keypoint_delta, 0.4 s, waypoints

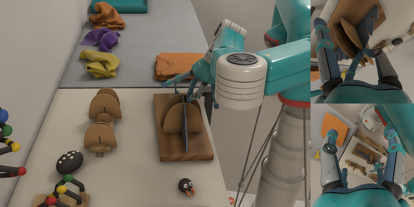R 292 242 1146, 0 100 0, -18 0 -98, 126, tips 0 -73 123, 72 0 123, 0 72 123, -72 0 123. L 106 533 866, -44 90 -2, 6 0 -100, 0, tips 0 7 122, 89 0 114, 0 -6 121, -89 0 114. Camera 682, 0 54 84, 100 -1 0

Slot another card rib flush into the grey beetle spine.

R501500500499500501499500501 L435460522506501482504501517t500508501i506500495m500490502r493500494
